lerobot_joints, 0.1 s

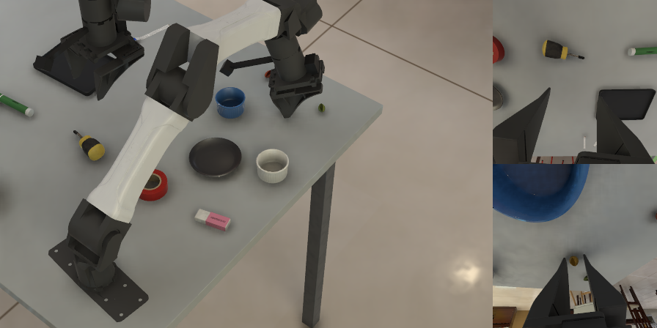R joints 6 55 48 66 106 57, 567 -258 13, 20 -26 -94, 79 62 0, 27. L joints 52 35 60 87 90 50, 274 -21 117, -1 3 -100, 3 100 3, 75. Camera -298 -1047 1162, 46 48 -75, 71 -70 -1
{"right_j1.pos": 6.2, "right_j2.pos": 54.6, "right_j3.pos": 48.4, "right_j4.pos": 66.5, "right_j5.pos": 106.5, "right_j6.pos": 56.5, "right_grip.pos": 36, "left_j1.pos": 51.5, "left_j2.pos": 34.5, "left_j3.pos": 60.4, "left_j4.pos": 86.6, "left_j5.pos": 90.4, "left_j6.pos": 49.7, "left_grip.pos": 100}

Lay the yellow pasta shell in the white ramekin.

{"right_j1.pos": 6.1, "right_j2.pos": 54.4, "right_j3.pos": 48.8, "right_j4.pos": 66.2, "right_j5.pos": 106.4, "right_j6.pos": 56.5, "right_grip.pos": 18, "left_j1.pos": 51.5, "left_j2.pos": 34.5, "left_j3.pos": 60.4, "left_j4.pos": 86.6, "left_j5.pos": 90.4, "left_j6.pos": 49.7, "left_grip.pos": 100}
